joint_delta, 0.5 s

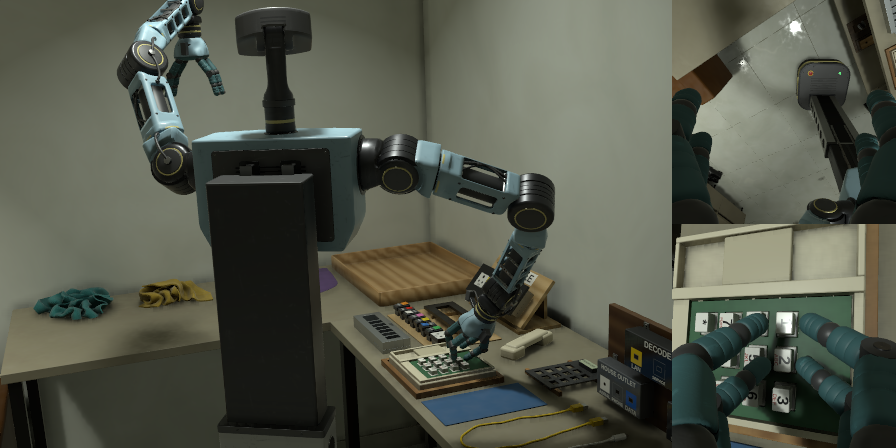R joints 27 73 -81 91 132 -16 28, 374 -319 63, 34 48 -81, 53 -81 -26, 21, tips 19 -18 131, 19 19 131, -19 17 131, -19 -18 131. L joints 153 30 -142 51 136 -115 96, 470 346 710, 0 0 -100, 0 -100 0, 112, tips 19 66 131, 19 -66 131, -19 -66 131, -19 66 131. Torso joints 886. Base. Camera -1552 -482 836, 95 22 -22, 22 -97 -6

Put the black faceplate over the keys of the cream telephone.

R615625468598331409702515t500492500i500507500m500510500r500492500 B500500500
